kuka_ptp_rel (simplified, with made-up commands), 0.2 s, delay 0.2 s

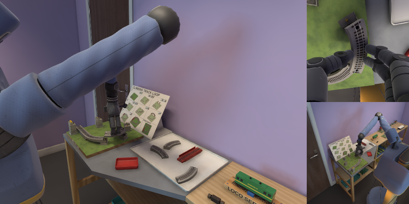R joints 122 14 -114 123 -61 17 -58, 566 52 95, 0 0 -100, -25 -97 -1, 20, tips 0 -19 173, 15 24 178, -15 24 178. Torso joints 604. Camera 98 -824 566, 63 72 -29, 76 -65 2

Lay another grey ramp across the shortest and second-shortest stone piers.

PTP_REL {A1 -0.09, A2 -0.01, A3 -0.08, A4 -0.11, A5 0.03, A6 0.15, A7 -0.57}
GRIP(5.8)
SET_thumb({thumb_x 0.0, thumb_y -0.1, thumb_z 1.0})
SET_middle({middle_x 0.0, middle_y -0.6, middle_z -0.9})
